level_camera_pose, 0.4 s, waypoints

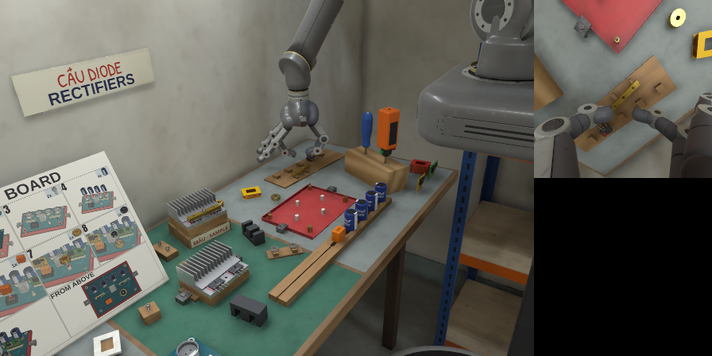R 69 504 1159, 0 100 0, -100 0 0, 27, tips 0 -26 158, 30 122 159, 0 24 160, -30 124 157. Base. Camera 570, -3 44 90, 100 7 0
R517626540500600500400500500027t500500500i500500500m500500500r500500500 B500500500

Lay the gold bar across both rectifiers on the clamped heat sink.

R517624540501600501409501458027i500503497r500501499
